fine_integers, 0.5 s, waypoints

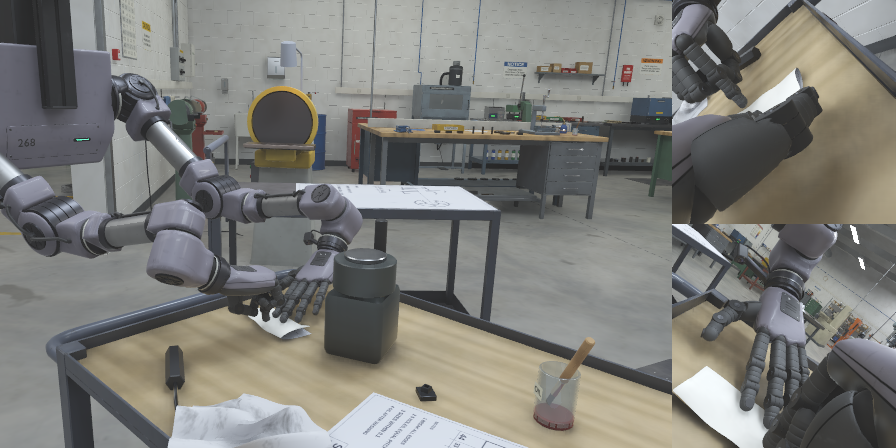R 643 57 864, 13 36 -92, 27 88 38, 0, tips 21 44 80, 20 47 125, 5 43 75, -11 40 66, -27 38 60. L 635 201 815, 11 -9 -99, -8 99 -10, 53, tips 81 -83 68, 31 -146 94, 5 -156 98, -20 -145 97, -44 -122 85. Base. Camera 1282 -643 1267, -56 80 -23, 81 58 3
64330,5728,86441,4423,29766,5918,0,2098,4445,8026,2042,4746,12468,500,4345,7458,-1127,3983,6644,-2703,3753,5952,63477,20132,81545,-1333,30288,-1489,5280,8083,-8316,6770,3059,-14552,9433,500,-15640,9813,-2014,-14491,9694,-4435,-12238,8521,0,0,0

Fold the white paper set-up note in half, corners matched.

62899,5790,84819,3764,30182,6138,0,2096,4460,8032,2043,4646,12468,500,4346,7455,-1119,3985,6640,-2697,3755,5947,63318,20181,81246,-1332,30342,-1215,5056,8021,-8284,6757,3058,-14551,9349,500,-15317,10213,-1987,-14573,9635,-4475,-12239,8510,-5,7,-1
